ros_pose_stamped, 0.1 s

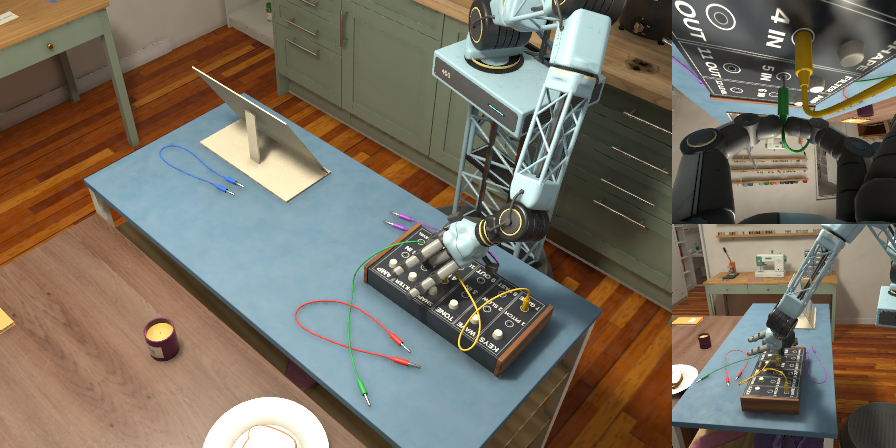R 554 353 119, 34 -65 -69, 90 44 2, 2, tips 0 -15 158, 30 125 157, 0 10 161, -30 121 161. Base. Camera 1332 1197 1325, -38 -60 -70, -84 54 0
pose: {position: {x: 0.5538, y: 0.3534, z: 0.1193}, orientation: {x: 0.488, y: 0.778, z: -0.201, w: 0.342}}
gripper: {position: 0.0017}
thumb: {thumb_x: 0.0000, thumb_y: -0.0146, thumb_z: 0.1582}
index: {index_x: 0.0303, index_y: 0.1250, index_z: 0.1567}
middle: {middle_x: 0.0000, middle_y: 0.0104, middle_z: 0.1607}
ring: {ring_x: -0.0303, ring_y: 0.1207, ring_z: 0.1606}
base: {forward: 0.0000, left: 0.0000, turn_left: 0.000}

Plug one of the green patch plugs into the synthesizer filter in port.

pose: {position: {x: 0.5546, y: 0.3529, z: 0.1108}, orientation: {x: 0.488, y: 0.777, z: -0.202, w: 0.342}}
gripper: {position: 0.0000}
thumb: {thumb_x: 0.0000, thumb_y: -0.0032, thumb_z: 0.1512}
index: {index_x: 0.0303, index_y: 0.1190, index_z: 0.1622}
middle: {middle_x: 0.0000, middle_y: -0.0093, middle_z: 0.1482}
ring: {ring_x: -0.0303, ring_y: 0.1191, ring_z: 0.1617}
base: {forward: -0.0001, left: 0.0000, turn_left: 0.000}
